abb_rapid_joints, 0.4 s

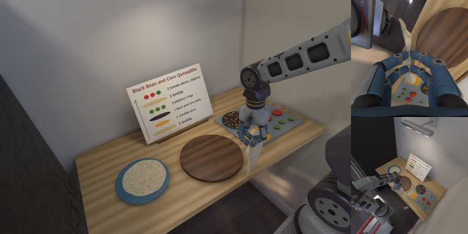R joints 4 -11 134 1 57 -26, 590 -18 175, 0 1 -100, 93 36 0, 1, tips 18 -9 145, 18 9 145, -18 8 145, -18 -9 145. Torso joints 375. Camera 261 474 698, 71 -42 -57, -58 -80 -14
MoveAbsJ [3.9,-10.7,134.1,0.5,56.7,-25.6], vmax, fine, tool0;
g_MoveTo 1.1;
Set_thumb [18.3,-8.6,145.2];
Set_index [18.4,8.6,145.2];
Set_middle [-18.4,8.2,144.9];
Set_ring [-18.4,-9.0,144.7];
Set_torso [375.5];

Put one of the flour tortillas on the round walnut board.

MoveAbsJ [0.4,-2.1,128.1,0.0,54.2,-20.9], vmax, fine, tool0;
g_MoveTo 0.0;
Set_thumb [18.4,-1.6,142.2];
Set_index [18.4,-1.3,141.1];
Set_middle [-18.4,-1.7,140.8];
Set_ring [-18.4,0.2,140.5];
